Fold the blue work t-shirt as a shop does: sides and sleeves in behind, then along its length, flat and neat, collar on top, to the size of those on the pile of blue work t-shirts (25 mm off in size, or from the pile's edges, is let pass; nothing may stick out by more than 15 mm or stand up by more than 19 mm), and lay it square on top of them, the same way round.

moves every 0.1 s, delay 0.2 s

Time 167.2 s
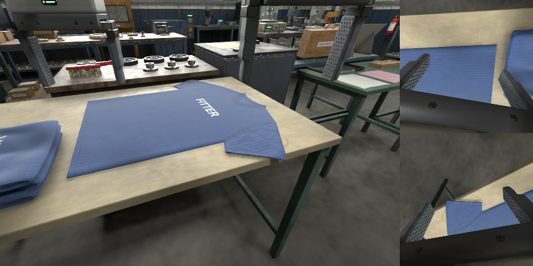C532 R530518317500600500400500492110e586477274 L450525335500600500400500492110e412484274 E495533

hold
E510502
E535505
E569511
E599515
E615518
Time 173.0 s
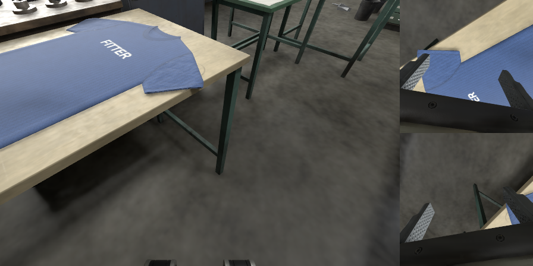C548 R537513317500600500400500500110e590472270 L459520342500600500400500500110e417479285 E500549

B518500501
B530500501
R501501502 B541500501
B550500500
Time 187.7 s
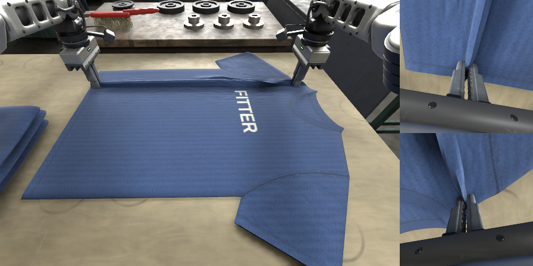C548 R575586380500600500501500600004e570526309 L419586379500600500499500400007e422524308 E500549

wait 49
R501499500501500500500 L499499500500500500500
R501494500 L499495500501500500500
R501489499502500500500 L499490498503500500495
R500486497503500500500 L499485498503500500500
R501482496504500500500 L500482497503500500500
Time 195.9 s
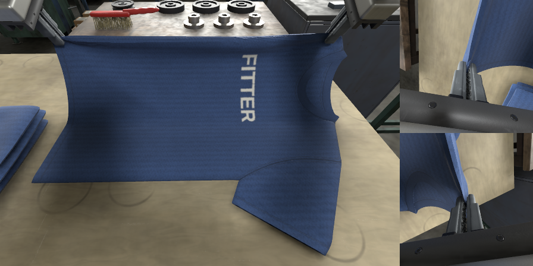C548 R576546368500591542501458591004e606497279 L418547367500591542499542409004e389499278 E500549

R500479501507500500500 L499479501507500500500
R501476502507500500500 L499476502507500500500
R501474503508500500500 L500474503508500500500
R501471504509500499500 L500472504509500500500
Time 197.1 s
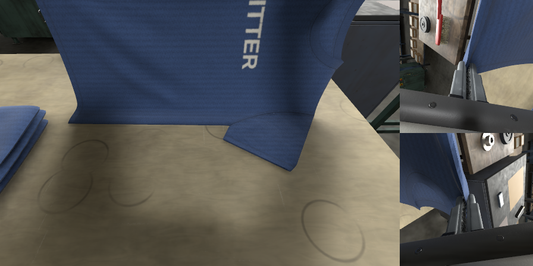C548 R576511374500570572500428570004e607490272 L418511373500569572500572431004e388493271 E500549

R501462512512501500500 L500462513512500500500e507490501
R500462513512500500500 L500462514512500500500
R501463515512500500500 L500462515512500500500
R501464517512500500500 L500464517511500500500
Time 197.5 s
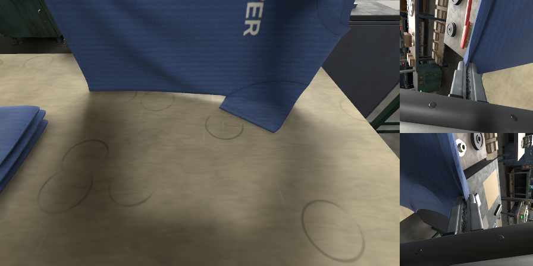C548 R576494379501556583501417556004e605487272 L418494378501556583500583444004e390490271 E500549

R500465518511500500500 L500465518511500500500
R500467518511500500500 L500467519511500500500
R500468519510500499500e485493509 L499468519510499500500
R501471519509500499500e483493510 L499471519510499500500
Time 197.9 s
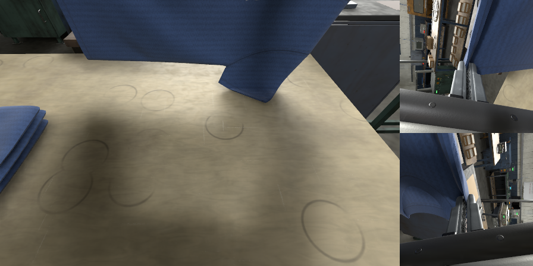C548 R576478386500541591501409541004e601485275 L418478385501541591500591459004e394487274 E500549

R501473517509501500500 L500472518509500500500
R501475516509501500500 L500475517508500500500
R500477515508500500500 L500477515508500500500
R500480513506500500500 L499481513507500500500
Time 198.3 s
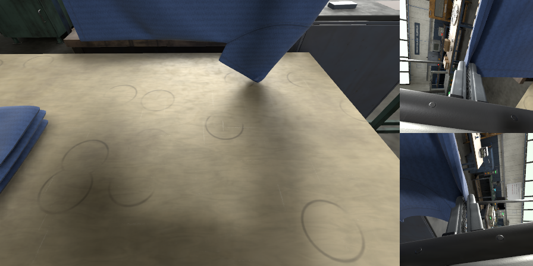C548 R576465394501528596500404528004e594483280 L418465394501528596500596472004e401485280 E500549

R500484511505500500500 L499484511505499500500
R500491507 L500490507
L500497502501500501500
R500499500501500500500
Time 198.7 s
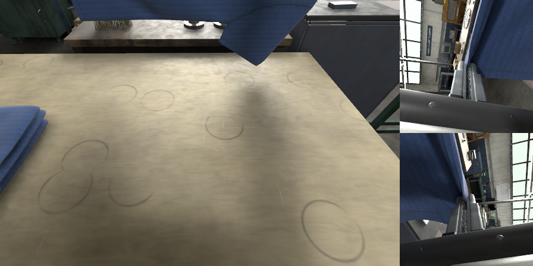C548 R576456400501519598500402519004e587483285 L418456399501519598500598481004e408485285 E500549

R500499499 L499499499
hold
hold
hold
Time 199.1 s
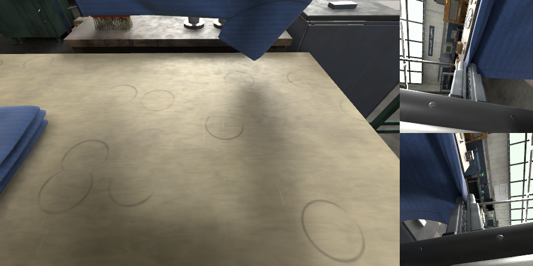C548 R576455400501518598500402518004e587483285 L418456400501518598500598482004e409485286 E500549

hold
L500500500
Le497497498
hold
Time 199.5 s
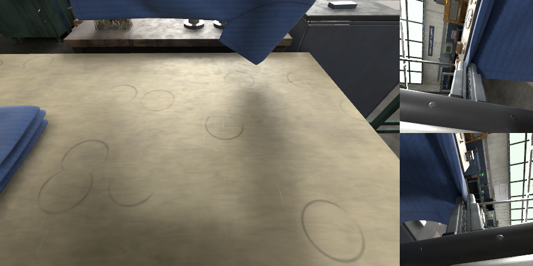C548 R576455400501518598500402518004e587483285 L418456400501518598500598482004e409484286 E500549

Re505494498 L499500500e494494496
Re508492497 Le492493496
Re509491496 Le490491496
R500501500e509490496 Le490491496
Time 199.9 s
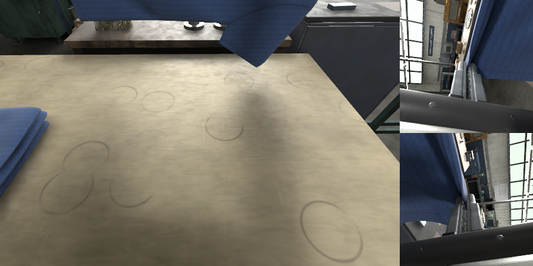C548 R576457400501518598500402518004e588483285 L418457400501518598500598482004e408485285 E500549

Re509489496 Le490490496
Re509488496 L500501500e490489496
Re509487496 Le490487495
Re509485496 Le490486495
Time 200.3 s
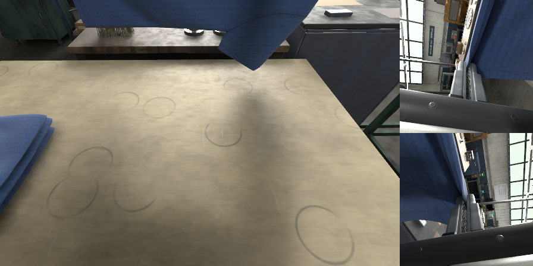C548 R576463400501518598500402518004e592485283 L418463400501518598500598482004e404486283 E500549

Re509485496 Le490486496
Re509485497 Le491486496
Re508485498 Le491486496
Re507485498 Le492486497
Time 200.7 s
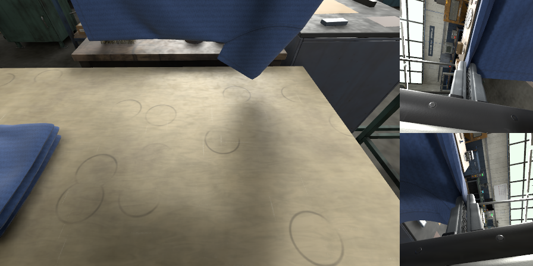C548 R576472400501518598500402518004e596486281 L419472400501518598500598482004e399489282 E500549

Re507486498 Le493486497
Re507486499 Le493487498
Re506486499 Le493487498
Re506487500 Le494487498
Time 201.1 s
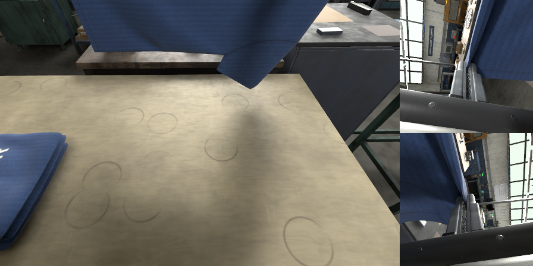C548 R576481400501518598500402518004e599489280 L419481400501518598500598482004e396491280 E500549

Re506488500 Le494488499
R501499500e505488500 Le494488499
Re505488501 Le494488499
Re505488501 Le494488500
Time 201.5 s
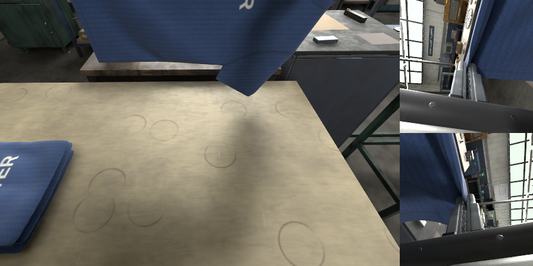C548 R576490400500518598500402518004e602492280 L419490400501518598500598482004e393494280 E500549

R500499500e505488501 Le495488500
Re504491501 L499499500e495491500
Re503494501 Le496494500
Re502495501 Le497495500
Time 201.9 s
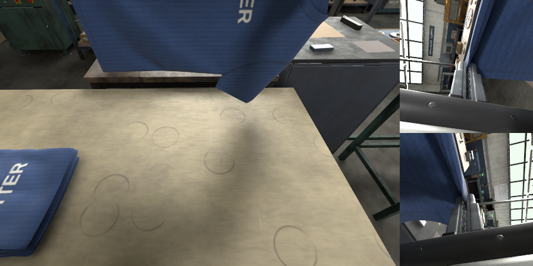C548 R576498400500518598500402518004e604495280 L419499400501518598500598482004e391498280 E500549

Re502496501 Le498495500
hold
hold
R500499500
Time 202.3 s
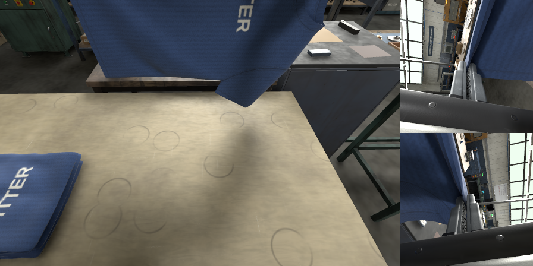C548 R576503400500518598500402518004e605498281 L418504400501518598499598482004e390500280 E500549

R500498500
L500498499
hold
hold
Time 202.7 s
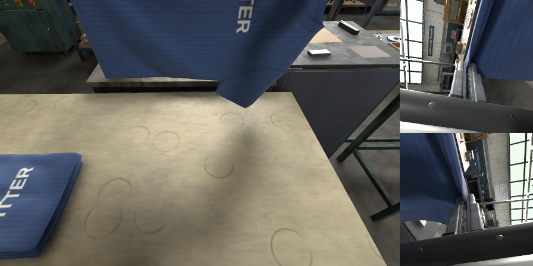C548 R576504400500518598500402518004e606498281 L418504400501518598500598482004e390501280 E500549

hold
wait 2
R502504495 L501504496
R503509491 L503509491
R504513488 L504513487
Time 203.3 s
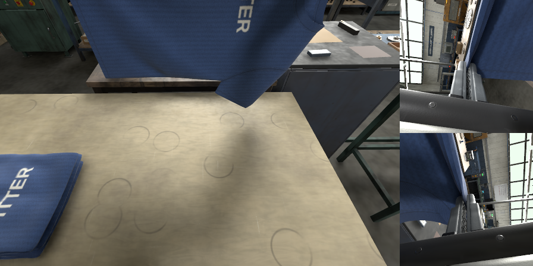C548 R576504400500518598500402518004e606498281 L419504400501518598500598482004e390500280 E500549

R504515485 L504516485
R505518483 L503519482
R505521481 L504520480
R505523477500501500500e516512485 L504523477e487511487
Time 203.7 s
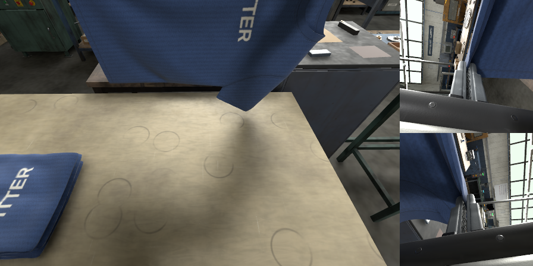C548 R577510394500518598500402518004e610501277 L420510394501518598499598482004e386504277 E500549

R504526475 L504526475499500500500
R504528473499500500500 L503529473
R504531472 L503531472499500500500
R503531471499500500500 L503531471499500500500
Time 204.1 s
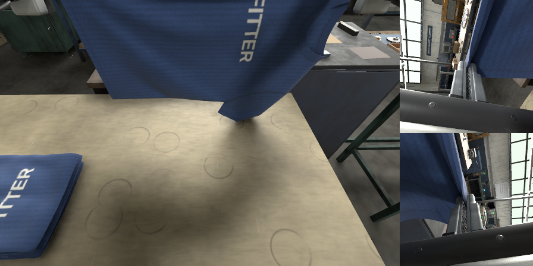C548 R579522384501518598500402518004e617508271 L422522383501519598500598481004e380510271 E500549

R503530471499500500500 L502530471499500500500
R502520480499500500500 L501521480
R501511489 L500511490
R500507494 L501507494499500500500
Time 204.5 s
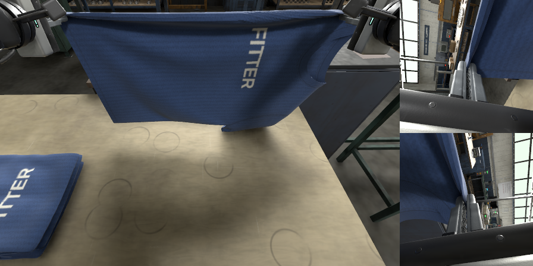C548 R581535371501520598500402520004e624517261 L423535371501520598500598480004e375518264 E500549

R500507495e502508497 L501506494e498513497
R500506494e502513497 L500506494e497521497
R499506494e503517496 L499507494e497523497
R500506494500500500500e501510498 L499506494e498523496
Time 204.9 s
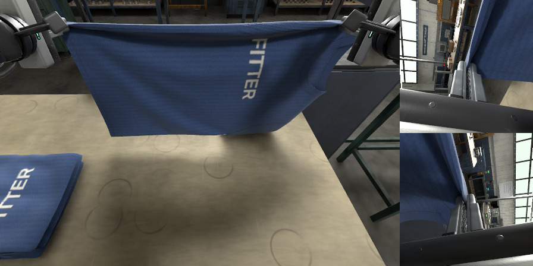C548 R580538368501520598500402520004e625520259 L423538368501521598500598479004e374522262 E500549

R500506494e503515496 L500506494e500524495
R501504494500500500500e503522495 L500505494e501524495
R501507494e501526495 L501505494e502525496
R498505494e500525496 L503505494e503527497
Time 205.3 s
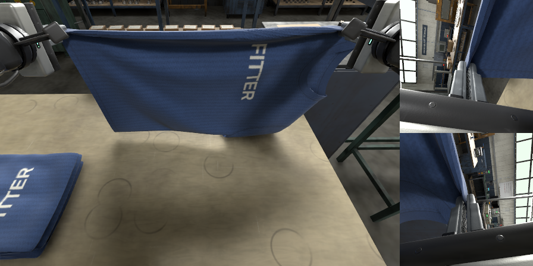C548 R580540366501521598500402521004e626526257 L423541365501521598500598479004e373531260 E500549

R499506494e499525495 L500505494e504528496
R501505494e499523494 L498505494e505528494
R500504494501500500500e498522494 L500505494e506528495
R500505494e497523494 L500505494e508529495
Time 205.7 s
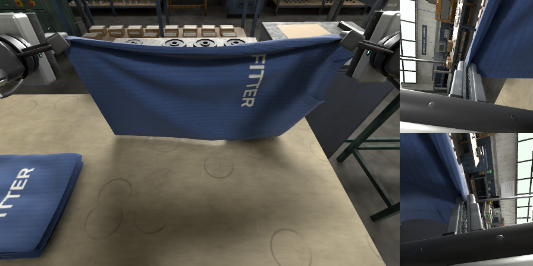C548 R580544363501521598500402521004e626537255 L424544362501521598499598479004e374543258 E500549

R501506494e496523494 L498505494e509528494
R501506494e495523494 L499506494e509527494
R501505494e494523494 L499506494e511526495
R501508492e491530491 L499508492e517533492
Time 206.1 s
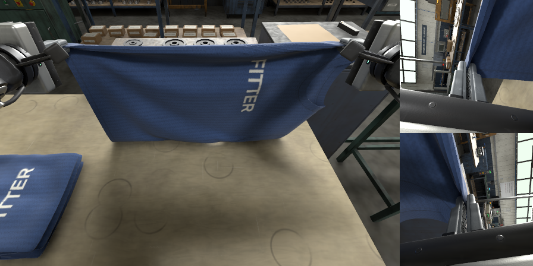C548 R580546360500521598500402521004e625547252 L424546360501521598500598479004e377556255 E500549

R500514486e483546484 L500514486e530552485
R501519481e474557478 L499519481e542560478
R502520479e470553475 L498520479e543551475
R502518480e470542475 L498518481e537536475
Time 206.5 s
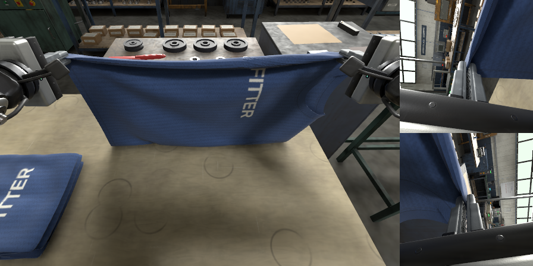C548 R580551355500521598500402521004e620561247 L424552355502521598500598479004e385572250 E500549

R501516484e474531478 L499515484501499500500e528524477
R501513488e480521483 L500512487e520515481
R500507493500501500500e489510491 L500507493500499500500e511507490
Re497503498 Le504502498
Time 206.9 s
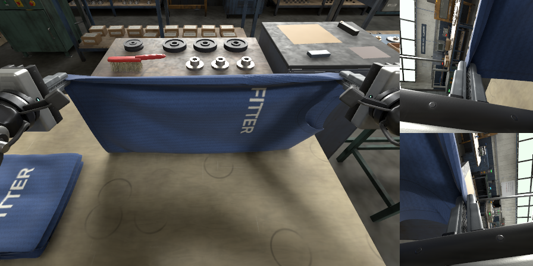C548 R580559347500521598500402521004e608580236 L423559347501520598500598480004e400589239 E500549

hold
hold
hold
B498500500
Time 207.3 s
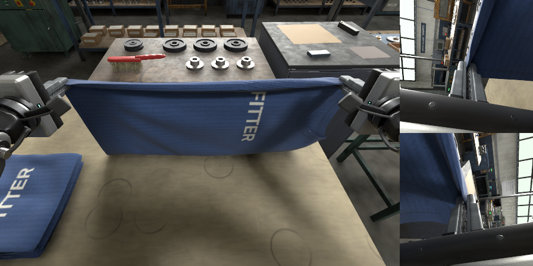C548 R580560346501521598500402521004e606583234 L423561346500521598500598479004e403591236 E500549

B489500500
B474500500
B459500500
B453500500
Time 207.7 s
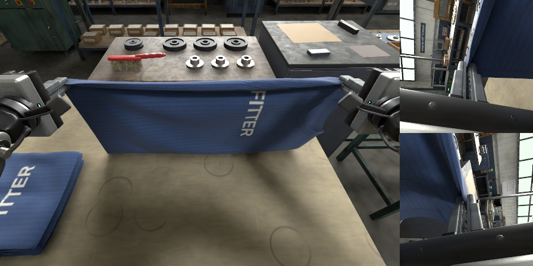C549 R580561346501521598500402521004e606583235 L423561345500521598500598479004e403591237 E500549

B456500500
B466500500
B483500500
hold
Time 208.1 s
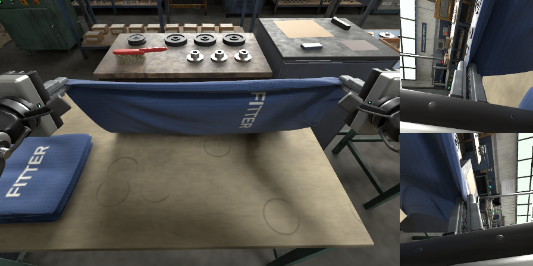C548 R580560346501521598500402521004e606583237 L423560346500520598500598480004e403591239 E500549

hold
hold
hold
hold
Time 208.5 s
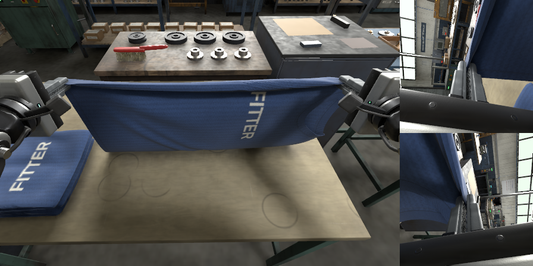C548 R580561346501521598500402521004e606583233 L423561346500521598500598479004e403591236 E500549

hold
R500500500 L500500500
hold
hold
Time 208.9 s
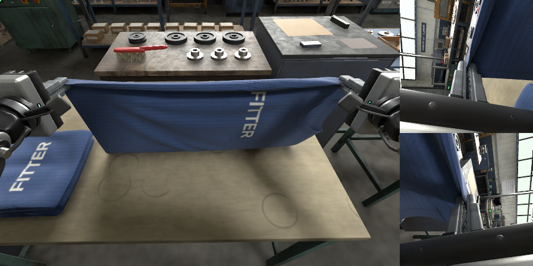C548 R580560346501521598500402521004e606583234 L423560346500521598500598479004e403591236 E500549

hold
hold
hold
hold
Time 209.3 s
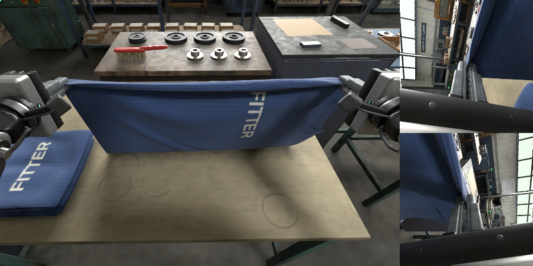C548 R580560346501521598500402521004e606583234 L423560346500521598500598479004e403591237 E500549

hold
hold
hold
hold
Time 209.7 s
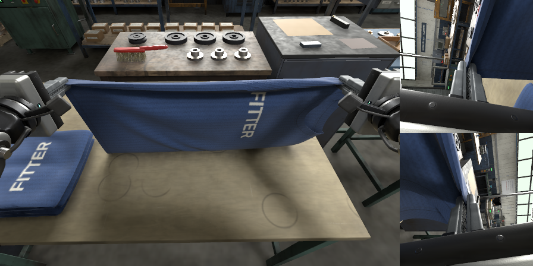C548 R580560346501521598500402521004e606583234 L423560346500521598500598479004e403591237 E500549

hold
hold
hold
hold
hold
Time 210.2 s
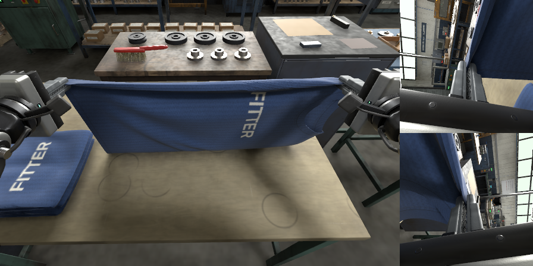C548 R580560346501521598500402521004e606583234 L423560346500521598500598479004e403591237 E500549

hold
R500506496e489510493 L500506496e512507493
R500513491501500500500e479517485 L500513492501500500500e521512484
R501517488e474519478 L500517488e522511476
R501520486502500500500e474515474 L499520486501500500500e520507471
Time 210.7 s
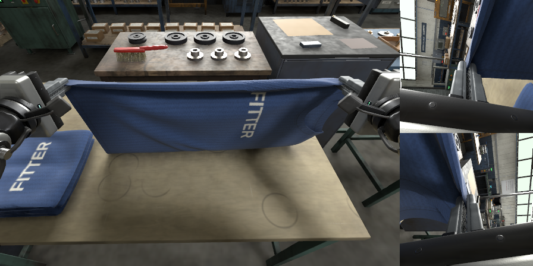C548 R580561345501521598500402521004e604584233 L423562345500521598500598479004e405592235 E500549

R500524484e474511469 L499524484501500500500e521504466
R500526482e474508467 L500526482502500500500e527503464
R501528481502500500500e472505466 L500527480e531502464
R501529480e471503466 L499529480e529499466
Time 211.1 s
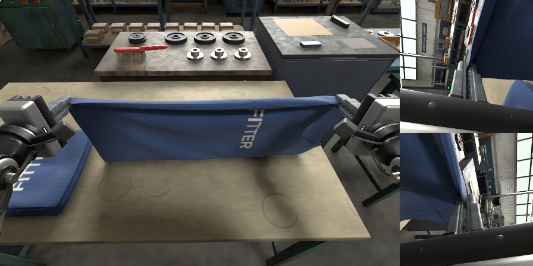C548 R580570339501519598500402519004e593591222 L423570339501519598500598481004e414596223 E500549

R500529479498500500500e473500470 L499529480498500500500e525496470
R500529479495500500500e477498475 L499529479496500500500e523494474
R500527480495500499500e479497478 L500528480495500500500e521494477
R500526481495500500500e481496480 L500526481495500501500e514492479
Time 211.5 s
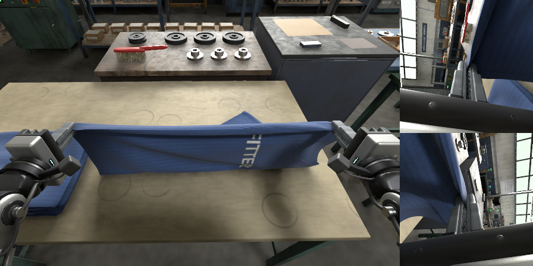C548 R580583331500519598501402519004e581592207 L423583330501519598500598481004e426595208 E500549

R500524482495501500500e484495483 L500523482495500500500
R500521484496501500500e486495485 L500521484495500500500
R500517487497500500500e488495489 L500517487496500500500
R500514490497500500500e494495491 L500514490
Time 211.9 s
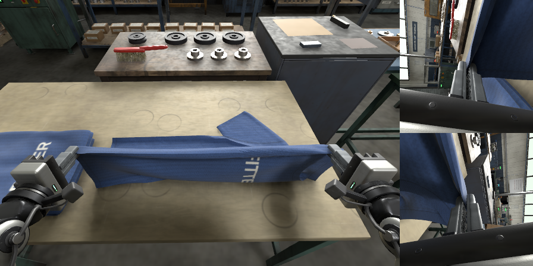C548 R580595322501527596500404527004e573590198 L423594321501527596500596473004e432591198 E500549

R500508494e498497495 L500508494499500500500
Re500499499
hold
hold
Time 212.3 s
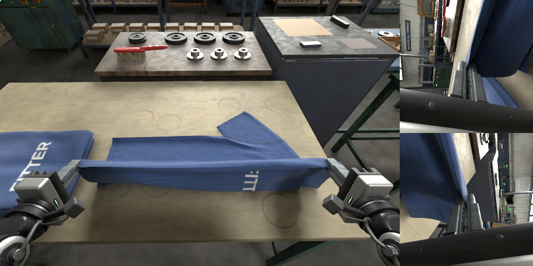C548 R580601317501531595500405531004e569588194 L423601317501530595499595470004e432588193 E500549

hold
hold
L500499501
R500499501
hold
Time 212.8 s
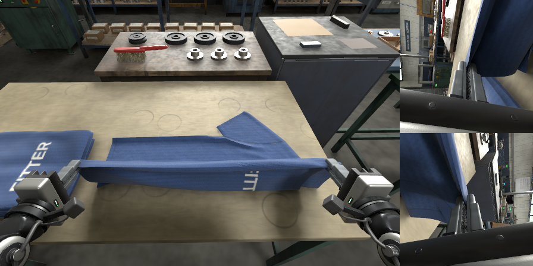C548 R580601317501531595500405531004e569588194 L423600317501531595500595469004e432588193 E500549

hold
hold
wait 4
R501501493 L500501493e505496494
R501503485 L500503485e507491486
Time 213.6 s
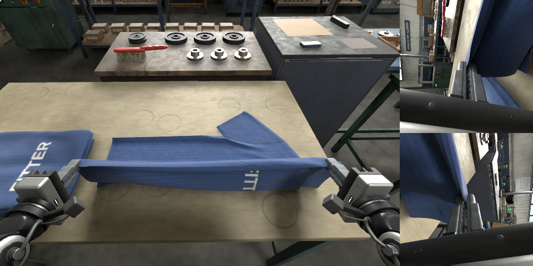C548 R580600318501531595500405531004e569588194 L423600317501531595500595469004e432588193 E500549

R500504479 L500504479e502484480
R500506477 L499506477
R500510476 L499510476
R500513476499500500500 L500513475499500500500
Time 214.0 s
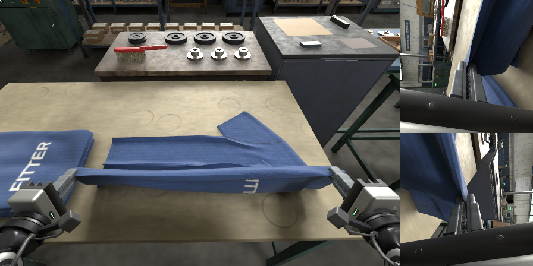C548 R580602311501531595500405531004e570584188 L423602310501531595500595469004e433584188 E500549

R500518476498500500500 L500518475498500500500
R500522476498500500500 L500522476497499500500
R500526476498500500500 L500526476497500500500
R501528476497500500500 L500528476497500500500
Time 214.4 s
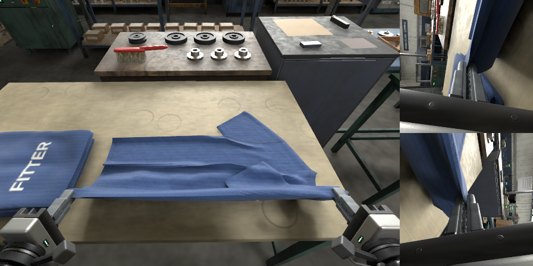C548 R580609300501533595500405533004e573573179 L423608299501533595500595467004e428573179 E500549

R500528476496500500500 L499528476497500500500
R500527477496500500500 L499527476496500500500
R500525479496500500500 L500525478496500500500
R500522482496500500500 L500522481497500500500
